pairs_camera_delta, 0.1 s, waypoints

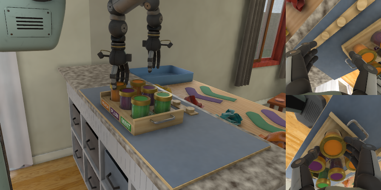R -107 -52 953, -3 94 34, 26 -32 91, 69, tips 0 -45 145, 23 36 146, 0 42 147, -23 35 146. L 46 -143 1108, -4 94 33, -22 31 -92, 86, tips 0 53 145, 23 -51 146, 0 -51 147, -23 -51 146. Camera 399, 4 -94 -34

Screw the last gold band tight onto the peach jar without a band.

R: position x=+0 y=-7 z=-2 rotation rx=+0.0 ry=-0.9 rz=-0.3 grip=+1 thumb thumb_x=+0 thumb_y=-1 thumb_z=+0 index index_x=+0 index_y=+1 index_z=+0 middle middle_x=+0 middle_y=+1 middle_z=+0 ring ring_x=+0 ring_y=+1 ring_z=+0 | L: position x=+0 y=+0 z=+0 grip=+1 thumb thumb_x=+0 thumb_y=+1 thumb_z=+0 index index_x=+0 index_y=+0 index_z=+0 middle middle_x=+0 middle_y=+0 middle_z=+0 ring ring_x=+0 ring_y=+0 ring_z=+0
